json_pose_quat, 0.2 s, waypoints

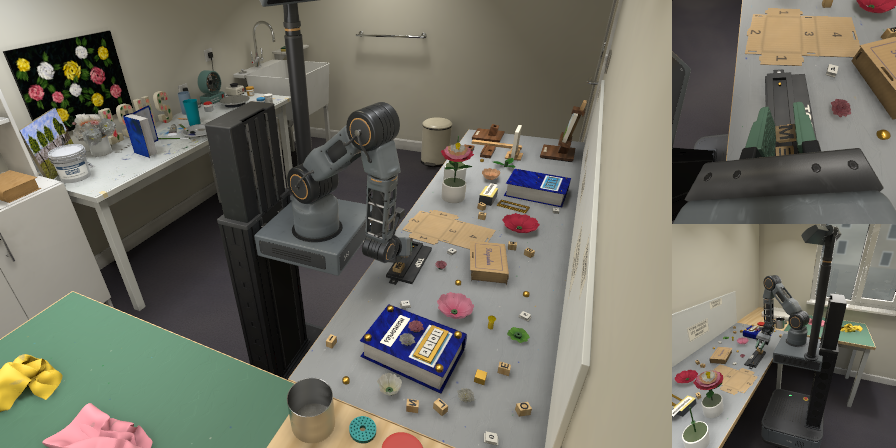R 314 81 887, 10 87 -49, 99 -2 17, 25. Base. Camera 653 -1017 1677, -39 76 -53, 90 43 -5
{"arm": {"position": [0.314, 0.081, 0.887], "rotation": [0.297, -0.585, -0.635, -0.408], "gripper": 0.025}, "base": [0.000, 0.000, 0.000]}

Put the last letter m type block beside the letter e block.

{"arm": {"position": [0.310, 0.082, 0.883], "rotation": [0.298, -0.586, -0.634, -0.407], "gripper": 0.020}, "base": [0.000, 0.000, 0.001]}
